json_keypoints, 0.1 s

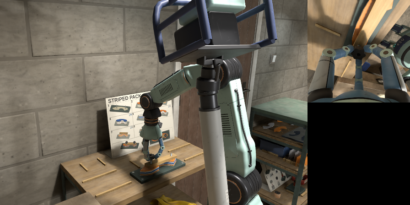R 368 -10 939, -1 0 -100, -97 22 1, 29, tips 0 -22 146, 19 11 146, -20 11 146. Base. Camera -340 768 1480, 64 -72 -27, -74 -67 2
{"arm": {"points": [369.6, -9.6, 1058.7, 392.2, -15.0, 938.5, 344.7, -4.1, 938.9], "thumb": [0.0, -22.4, 146.3], "index": [18.9, 10.8, 146.4], "middle": [-19.9, 11.5, 146.1]}, "base": [0.0, 0.0, 0.000]}

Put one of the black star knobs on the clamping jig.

{"arm": {"points": [369.4, -11.0, 1054.5, 384.7, -14.9, 934.3, 351.9, -7.4, 934.6], "thumb": [0.0, -8.1, 140.1], "index": [0.6, -1.0, 136.3], "middle": [-1.9, 1.3, 137.0]}}
